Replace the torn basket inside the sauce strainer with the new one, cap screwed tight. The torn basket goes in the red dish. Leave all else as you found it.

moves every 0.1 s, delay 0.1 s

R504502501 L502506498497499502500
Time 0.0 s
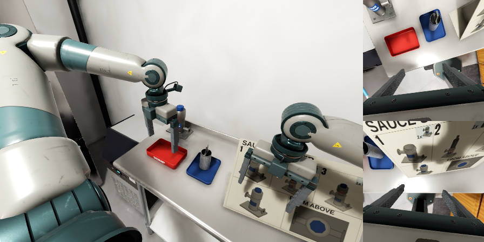C532 R568602312502600500576499434128e639556269 L485587356504600507573502431128e407509354 E541533

R498497503 L498503493
R498490504e493474508 L498496495e467520488
R498481503e494465507 L499487497e467511488
R499472503e494456507 L500478497e468501488
R500468502e494452507 L501474497e468495487
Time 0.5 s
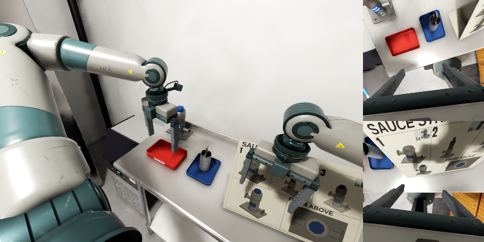C532 R568601312501600500575499434128e640557268 L484587355503600505574501432128e407510354 E541533

R500468502e494453507 L501474496e468495487
R500473503e494456507 L501479497e469497489
R500482504e494464507 L501489497e469506489
Le469516489
hold
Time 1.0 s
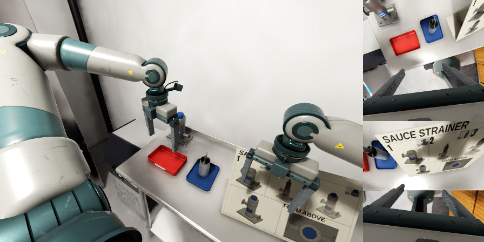C532 R569602313502600500575499434128e640557269 L484587356503600505574501432128e407509354 E541533

L501507497496499503500
hold
hold
hold
B500501501
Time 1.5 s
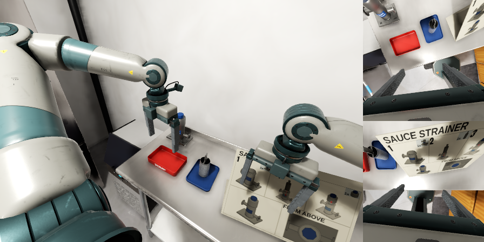C532 R569602313501600500575499434128e640556269 L484587356503600505574501432128e408508354 E541533

R499500503 B501505507
B503513517
B505523530
B506532541
B507541552
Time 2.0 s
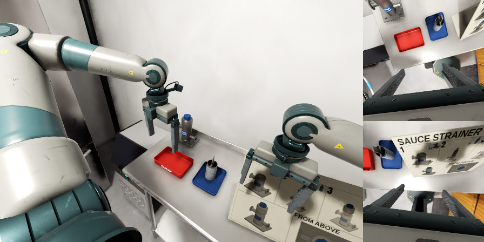C531 R568602313501600500575500434128e640557267 L484587356502600505574502432128e409509356 E541533

B508548561
B509554570
B509558576
L500506497 B509561580
B510563582
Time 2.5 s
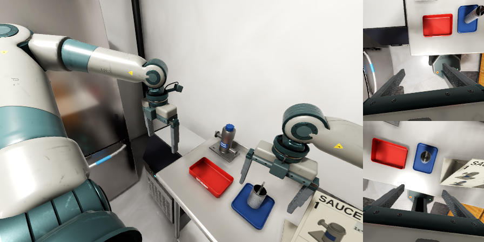C532 R568602313501600500575499434128e642556262 L484587356502600504574501432128e413509354 E541533

L501504497 B510564583
L502504497498499501500 B510563582
B509561579
B509557575
L502501492 B510551568
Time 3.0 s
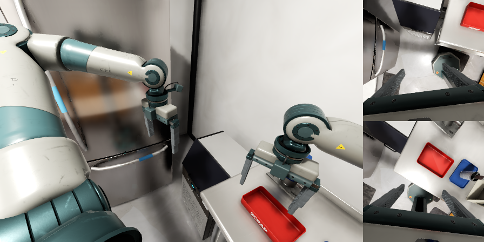C533 R568603308501600499575498434128e642555258 L485589351503600502574500432128e409507345 E541533

L503491482 B510544558
R506493471 L505480473504499500500 B508536548
L505478472506499500500 B504528537
L505480481507499500500 B501519525
L504484497 B499509512
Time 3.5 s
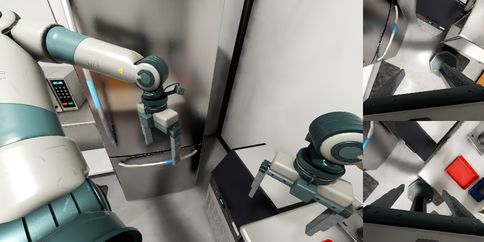C535 R570600293502600500575499434128e649552239 L486587334504600501574498432128e411500331 E541533

R503502503 L506489512
L505494522
L504499525502498502500
hold
hold
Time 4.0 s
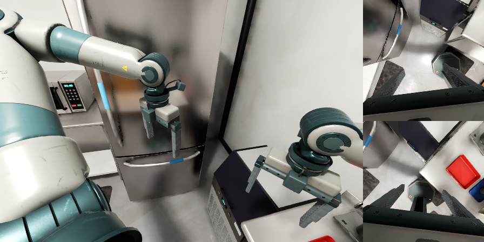C534 R569601300501600500575499434128e645553249 L485585343502600505574502432128e410500338 E541533

L500497498
L502495493501499500500
hold
L504496500
hold
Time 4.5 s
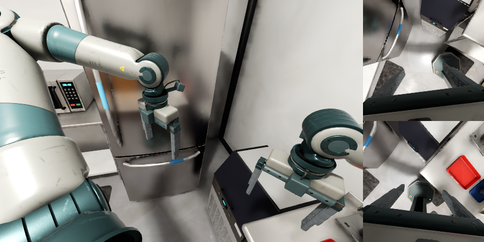C534 R569600298501600500575499434128e646553248 L485585341502600505574502432128e410500337 E541533

hold
hold
R502502501500500500500 L502500509
L503498505 E491501
E470504
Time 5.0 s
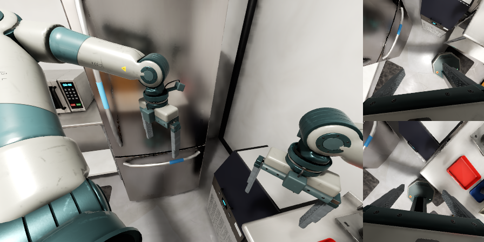C534 R569601299502600500575499434128e646553248 L485586342502600505574501432128e410501336 E541533

E439508
E405513
E376517
E354520
E341521
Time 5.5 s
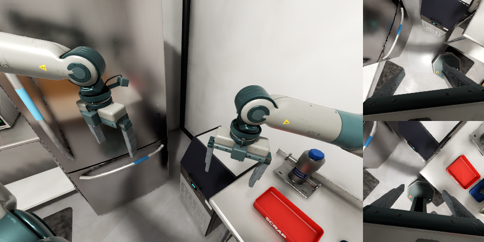C536 R535599320501600501595499469128e625552304 L441585328500600505594502466128e374500295 E518536

E338522
E345521
E362519
E388515
E421510
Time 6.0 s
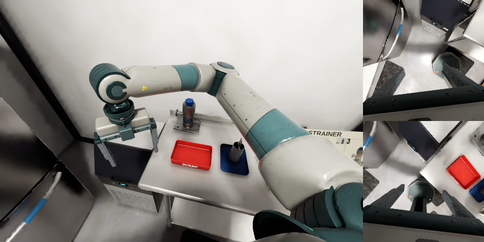C541 R458597318500600502589499546128e532550371 L386583257496600504590502543128e363498185 E473542

hold
hold
hold
hold
hold
hold
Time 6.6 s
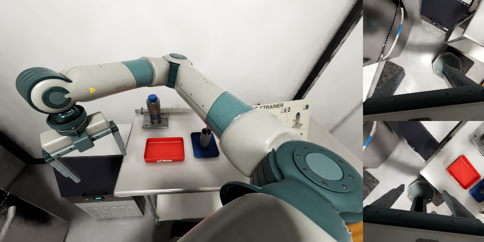C542 R440597307500600502577499563128e502549375 L382582232496600503579502561128e375497157 E460544

hold
R500502507500507500460e472480484
R501502513500515500460e478471487
R503502524500529500466e485472491
R504502533500540500500e489478493
R505502540500549501500
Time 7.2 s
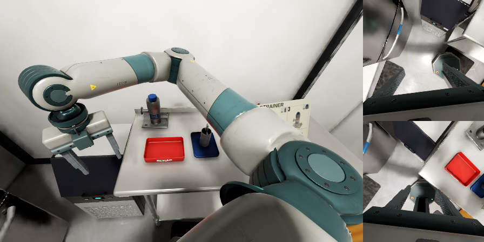C542 R440597310500600502585499552076e505545376 L382582232496600503579501561128e376497157 E460544

R505503543501554501500
R505502544501557501500
R505502545501558500500
R506502544501558500500
R506502545501558500500
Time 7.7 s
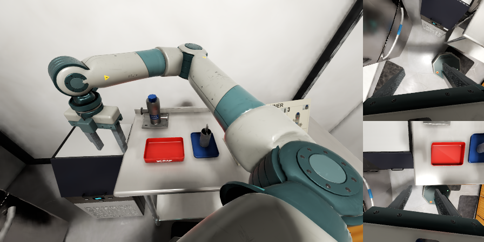C542 R443597327502600503596499473076e518543381 L382582232496600503579502561128e375498157 E460544

R506502544501557501500
R506502545501557501500e492484496
R506502544502557501500
R506502544501558500500
R506502544501558500500
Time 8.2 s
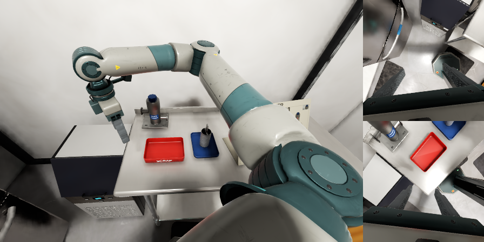C542 R445597342503600502554500416076e526542383 L382582232496600503579502561128e375498157 E460544

R506502544501558500500
R506501544502558500500
R506501544502558501500
R506501544502558501500
R506501544501557501500
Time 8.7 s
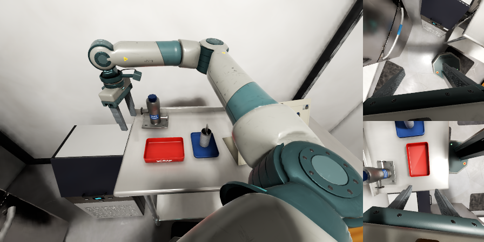C542 R448597359504600501475502403076e533541385 L382582232496600503579502561128e375498157 E460544

R506501544501557500500
R505501543501557500500e485485496
R505501543501558500500
R506501543502558501500
R506501543502558501500
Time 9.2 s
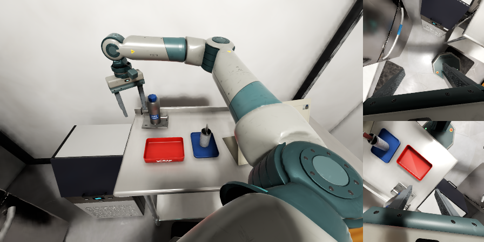C542 R450596376504600499413503451076e537540385 L382582232496600503579502561128e375498157 E460544

R507501544502558500500
R506501544501558500500
R507502544501557500500
R506502544501557500500
R507503544502557500500
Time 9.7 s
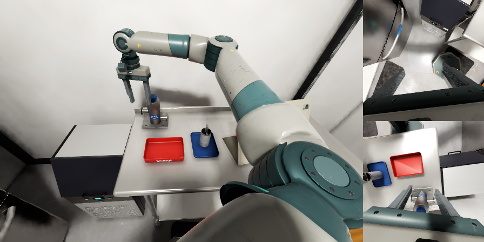C542 R453596393503600498405503531076e540539385 L382582232496600503579502561128e375498157 E460544

R506504544502558500500
R507505543502558501500
R506507543502558501500
R507508543501557501500e484489497
R506509543501556500500
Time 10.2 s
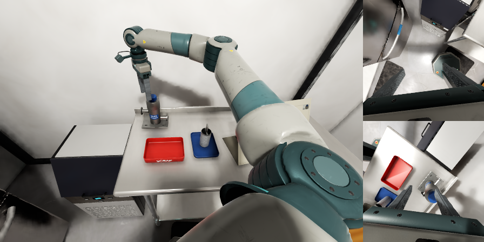C542 R457597409501600499457501590076e539540385 L382582232496600503579502561128e375498157 E460544

R506509540501552500500
R503508530501539500500
R502506520501524500500
R498505510501512500500e488482496
R496505505500506500500e485465493
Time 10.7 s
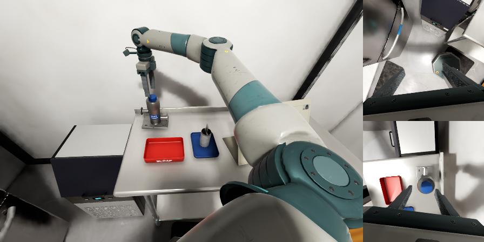C543 R459600423500600500522500598076e536540385 L382582232496600503579502561128e375498156 E460544

R498504505500506500500e483449490
R501503508500507500500e483444487
R503502510500508500500e485454488
R502502510500507500500e485462488 L498498503
R501503509500507500500e483468489
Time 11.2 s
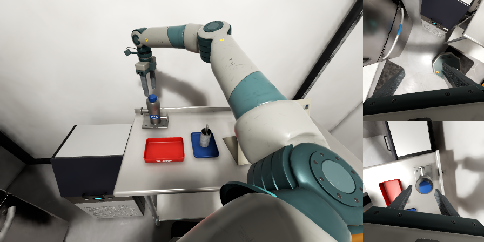C542 R459600424500600501530499595076e533528383 L382582232496600503579502562128e375498157 E460544

R500503509500507500500e482467488
Re484471489
hold
hold
hold
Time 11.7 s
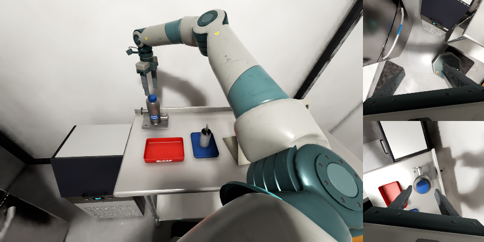C543 R460601426500600501538499593076e530523381 L382582232496600503579502561128e375498157 E460544

hold
R498502504
hold
R498504503
R498509502
R499516502499499501500
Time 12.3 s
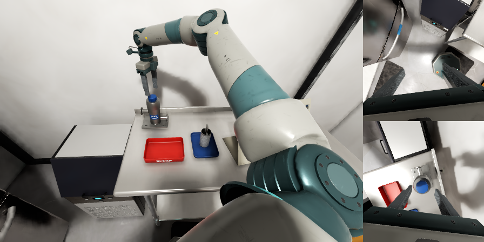C543 R460601426500600501538499593076e530523381 L382582232496600503579502561128e375498157 E460544

R499524501
R499526501
R498524501e489489495
R498519501
R498513502
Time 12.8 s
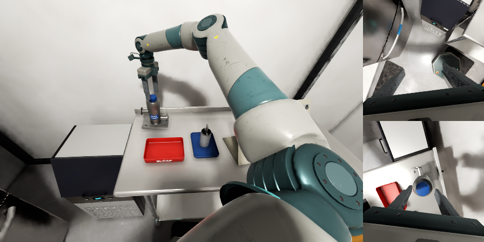C543 R460609425500600500537500593076e530526381 L382582232496600503579502561128e375498156 E460544

R498508502
R498505503
hold
hold
hold
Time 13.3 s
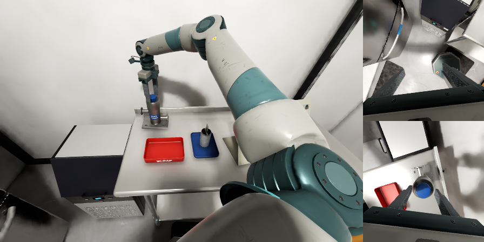C543 R460611425500600500537500593076e530526382 L382582232496600503579502561128e375498157 E460544

hold
hold
hold
R498503504
R498504505
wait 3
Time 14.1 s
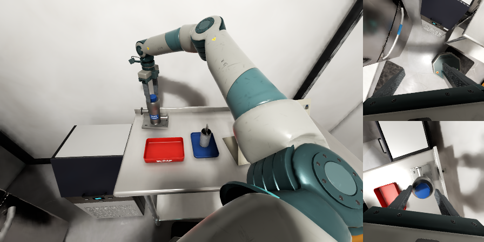C543 R460611426500600500537500593076e529527382 L382582232496600503579502561128e375498157 E460544

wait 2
R498503502499499499460
R498503502499499499460
R498503502499500500460
R499503505500500500490
R499503505500496500490
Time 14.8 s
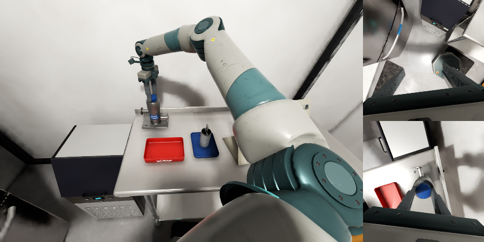C542 R460612425500600500537500593050e529527382 L382582232496600503579502561128e375498157 E460544

R499503505500478500490
R499502505500457500500
R498502504500439500500e499497499
R499502505500431500500
R499502505500429500500
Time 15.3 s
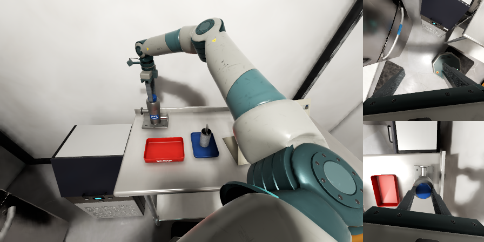C542 R460611425500600500493500600050e531530383 L382582232496600503579502561128e375498157 E460544

R499502505499429501500
R499502505499430500500
R499502505499430500500
R499502505500430500500
R499502505500429500500
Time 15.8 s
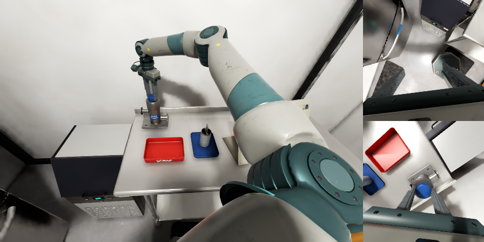C542 R460611425500600500418500558050e532533384 L382582232496600503579502561128e375498157 E460544

R499502505500429500500
R499502505500429500500
R499502505500430500500
R499502505500430500500e493490498
R499502505500429500500e493490498
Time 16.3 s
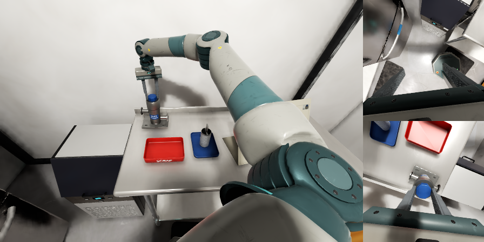C542 R460611425500600500407500464050e533536384 L382582232496600503579502561128e375498157 E460544

R499502505500429500500e493490498
R499502505500429500500e494491498
R499502505500430500500e494491498
R499502505499430500500
R499502505499429500500
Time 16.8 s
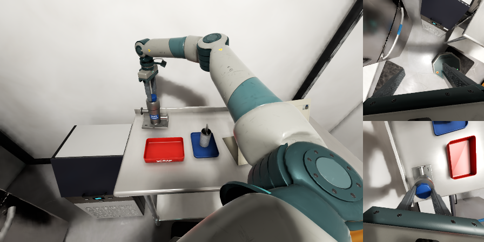C542 R460611425500600500488500401050e534538385 L382582232496600503579502561128e375498157 E460544

R499502505499429500500
R499502505499429500500
R499502505499430500500
R499502505499430500500
R499502505499430500500e491491498
